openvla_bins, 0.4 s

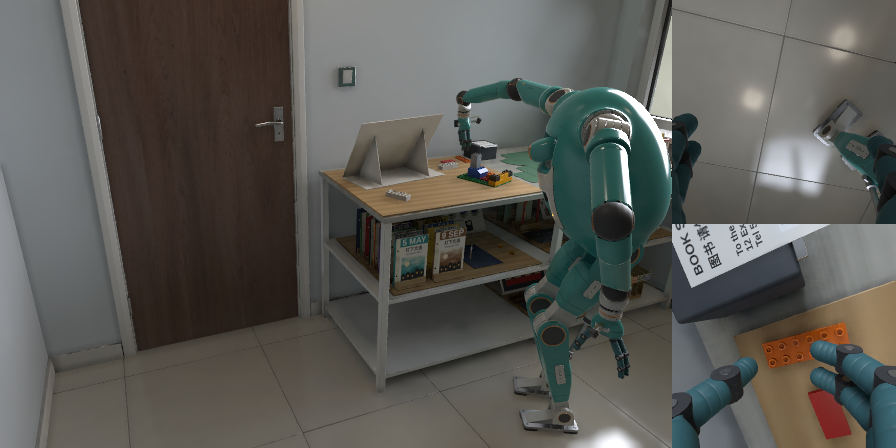R 618 -383 2580, 11 84 54, 10 53 -84, 40, tips 0 -29 145, 12 28 147, -12 28 146. L 777 396 1566, 0 92 39, -53 -33 78, 126, tips 0 75 145, 12 -74 147, -12 -74 147. Base. Camera 1480, 0 -93 -38

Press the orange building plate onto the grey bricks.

128 132 129 128 128 128 60 128 134 129 128 121 128 128 122 129 128 128 128 128 128 128 255 128 128 128 128 128 128 128 128 128 128 128 128
